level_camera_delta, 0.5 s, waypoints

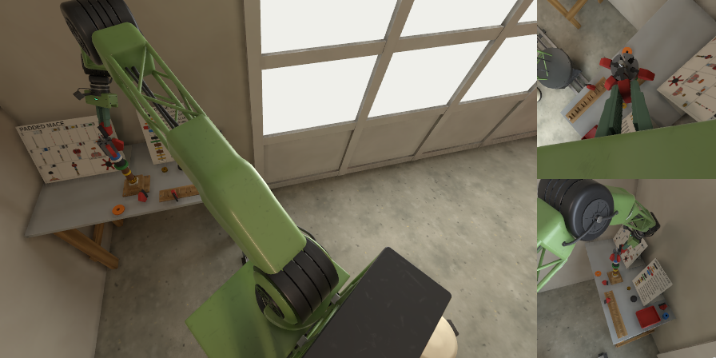R -677 693 788, -15 87 -48, -96 0 29, 15. Base. Camera 1066, 0 80 60, 100 0 0

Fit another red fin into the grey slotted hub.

R501506500500500500493 B500500500
